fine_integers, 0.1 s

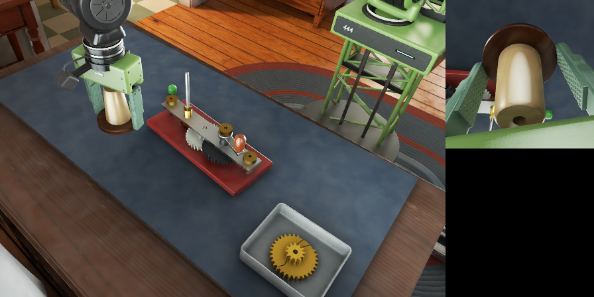R 1051 -95 121, 0 0 -100, 33 -94 0, 82. Camera 1302 413 606, -51 -46 -73, -71 71 5
105057,-9462,12124,30943,5292,43,8157

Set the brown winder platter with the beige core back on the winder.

101980,-8664,15368,30544,7260,47,7179
